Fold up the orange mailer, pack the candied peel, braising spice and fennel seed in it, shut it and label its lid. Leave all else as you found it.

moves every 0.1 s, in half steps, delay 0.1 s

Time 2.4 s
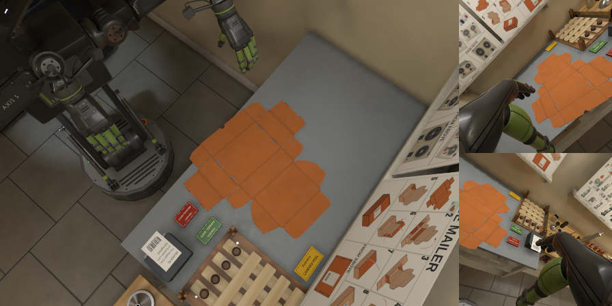C572 R422704332499600500566501425096t515488623i521606624m504606625r487607622l472604602e351662296 L506709397501600500434500575096t515512623i521394624m504394625r487393622l472396602e468702474

R496496499
hold
hold
L500500500
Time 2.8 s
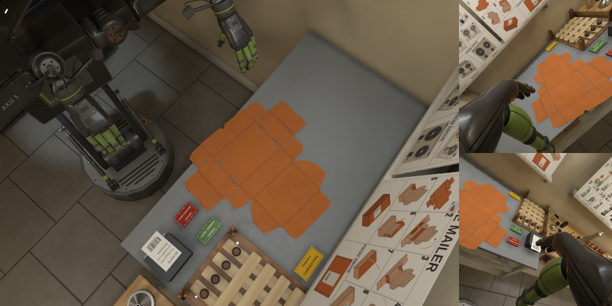C572 R422704332499600500566501425096t515488623i521606624m504606625r487607622l472604602e351662296 L506708397501600500434500576096t515512623i521394624m504394625r487393622l472396602e468703474

L508510500497496503500
L518524500493494507500
L527538500493492510500
L535552497491490513500e512550489
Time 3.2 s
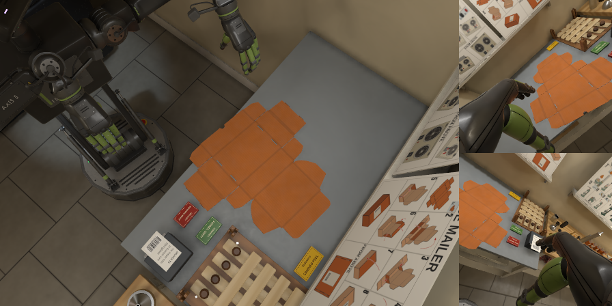C572 R422704332499600500566501425096t515488623i521606624m504606625r487607622l472604602e351662296 L509712397497600497432500574096t515512623i521394624m504394625r487393622l472396602e468706473

L539568487491488516500e516564479
L537582471491490519500e520574466
L533592452493492520500e523578451
L526602435494494519500e522580439
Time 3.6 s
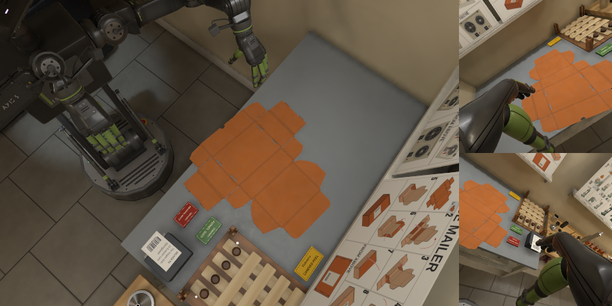C572 R422704332499600500566501425096t515488623i521606624m504606625r487607622l472604602e351663296 L517728393484598490427495568096t515512623i521394624m504394625r487393622l472396602e472718469

L514606413498498517500
L502604394502502515500
L486596375505508512500e520556400
L470584363506512508500e517542394
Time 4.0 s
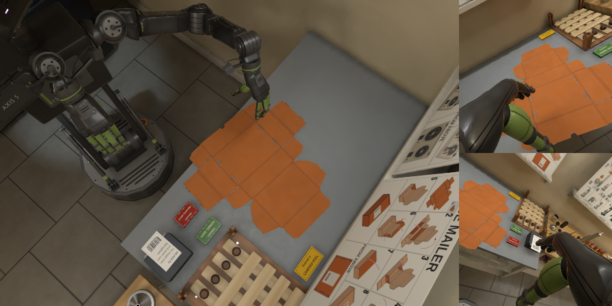C572 R422704332499600500566501425096t515488623i521606624m504606625r487607622l472604602e351662296 L519751373471595489428485568096t515512623i521394624m504394625r487393622l472396602e477734453

L457570356507514501500e513532387
L449554357511516494500e508518383
L443538363512518489500e503504387
L441524371511518485500e499494391
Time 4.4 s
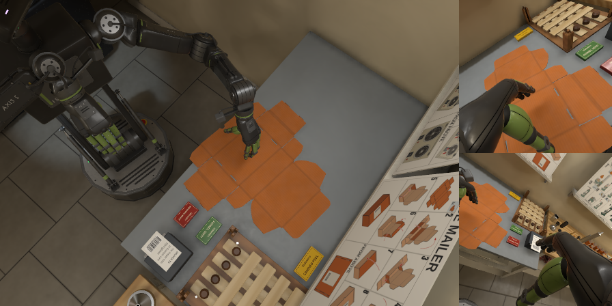C572 R422704332499600500566501425096t515488623i521606624m504606625r487607622l472604602e351662296 L511765343469595500437479575096t515512623i521394624m504394625r487393622l472396602e480741428

L443514387510518482500e494488403
L448504405509516481500e491484414
L455496422506514481500e489484428
L463494437505512483500e490482442
